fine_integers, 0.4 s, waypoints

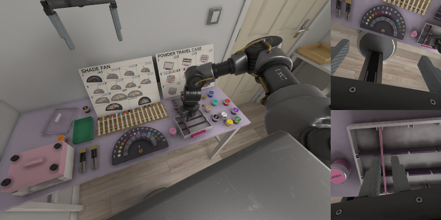R 454 -311 59, 0 -1 -100, 12 -99 1, 18. L 512 -8 530, 0 0 -100, 0 -100 0, 110. Base. Camera 118 -31 677, 57 -25 -78, -41 -91 0
45449,-31146,5930,31304,1861,66,1824,51245,-775,53006,-31411,-4,0,11000,0,0,0

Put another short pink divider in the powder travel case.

51848,-33982,5930,28444,13283,69,1824,51323,-819,52949,-31409,-6,13,11000,8,-1,6
